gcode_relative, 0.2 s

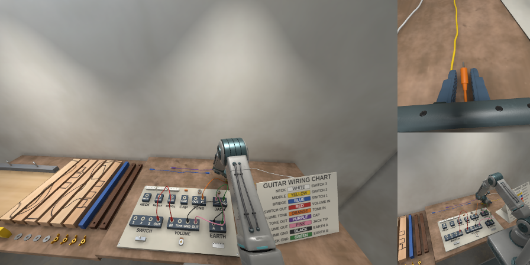R 603 -110 17, 2 -77 -64, -100 -1 -1, 21. Base. Camera 12 155 769, 85 5 -53, 6 -100 0

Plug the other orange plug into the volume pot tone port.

G91 G1 X0.0 Y0.0 Z0.0 A0.0 B0.0 C0.0 S0.0
